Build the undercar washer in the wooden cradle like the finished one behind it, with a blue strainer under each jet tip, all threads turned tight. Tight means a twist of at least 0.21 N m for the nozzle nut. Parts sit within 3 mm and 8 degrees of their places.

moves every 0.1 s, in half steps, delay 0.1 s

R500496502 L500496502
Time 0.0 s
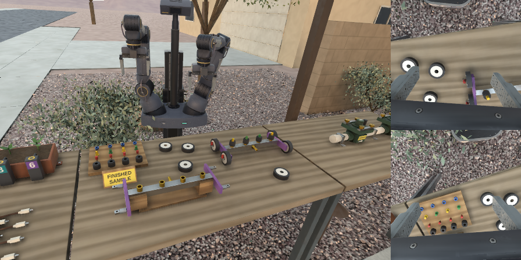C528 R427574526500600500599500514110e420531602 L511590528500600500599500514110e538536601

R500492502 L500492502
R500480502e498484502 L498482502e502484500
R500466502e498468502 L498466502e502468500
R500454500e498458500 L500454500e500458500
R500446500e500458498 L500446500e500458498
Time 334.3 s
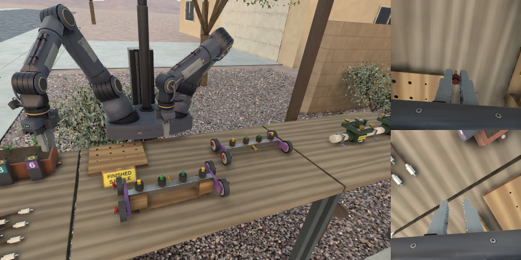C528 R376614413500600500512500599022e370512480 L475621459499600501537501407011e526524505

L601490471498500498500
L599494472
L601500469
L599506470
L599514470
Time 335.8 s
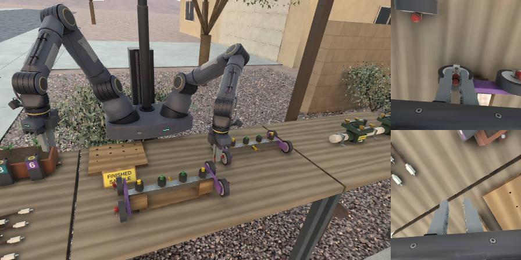C528 R376614413500600500512500599022e370512480 L528636440500600500537500407011e546539508

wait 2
L500500502
L500506502
L500508502
L500508502
L500508500
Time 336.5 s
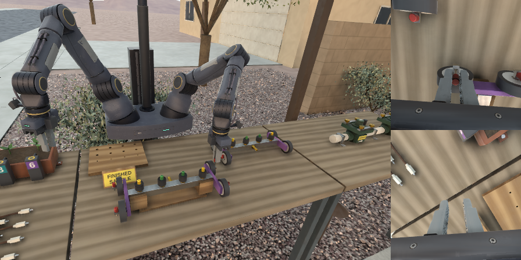C528 R376614413500600500512500599022e370512480 L529637440500600500537500407011e546540507

L498510500
L498508502
L500506502
L502508502
L500508502
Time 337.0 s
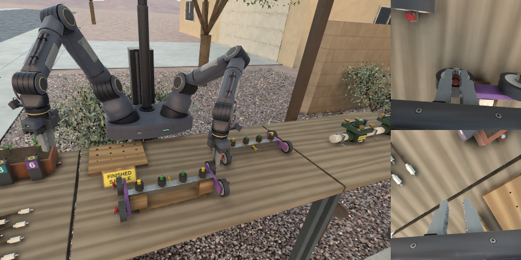C528 R376614413500600500512500599022e370512480 L528640440500600500537500407011e547541506

L500508502
L500508502
L500508502
L500508502
hold
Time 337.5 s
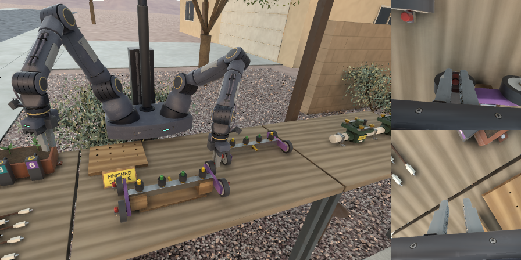C528 R376614413500600500512500599022e370512480 L528643440500600500537500407011e547543505

hold
hold
L500498502500500500511
hold
hold
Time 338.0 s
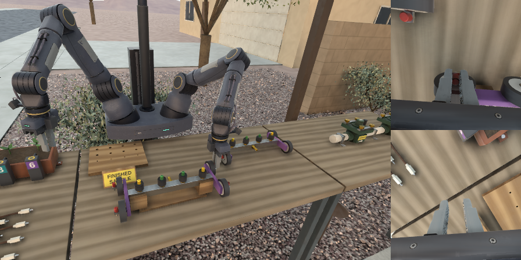C528 R376614413500600500512500599022e370512480 L528644440500600500537500407011e547543505

hold
hold
hold
hold
L500488502
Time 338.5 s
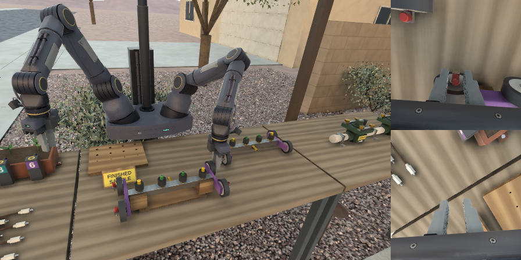C528 R376614413500600500512500599022e370512480 L529644440500600500537500407022e547543505

L500476502
L503454508500498500500
L506434515500494500500
L514422530500488500500
L523420545500486500500e500464555
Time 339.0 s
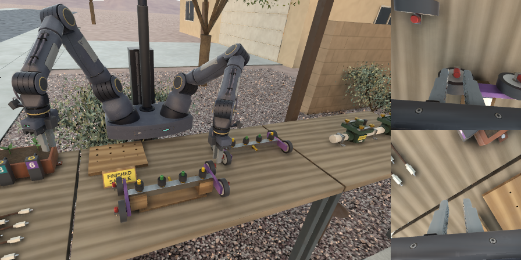C528 R376614413500600500512500599022e370512480 L529635441500600500539500408022e546538509

L533426560500484500500e501464566
L539434571502484500500
L541446577502484500500
L544452583500484500500
L546462584500484500500
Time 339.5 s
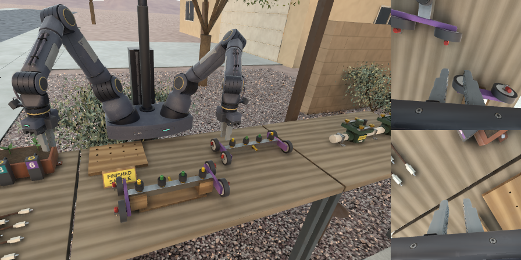C528 R376614413500600500512500599022e370512480 L538617458500600500552500415022e543525530

L549468588500482500500
L547476588500484500500
L544484583500486500500
L536496568502488502500
L528504555502490502500
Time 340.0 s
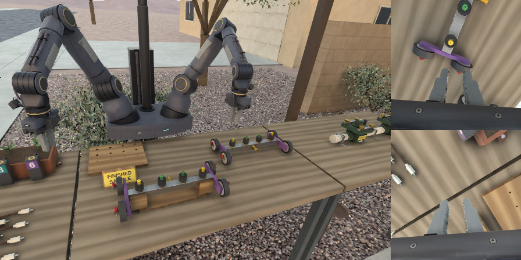C528 R376614413500600500512500599022e370512480 L551610481500600499564499424022e533515550

L520506538500494500500
L512504525
L506502513
hold
hold
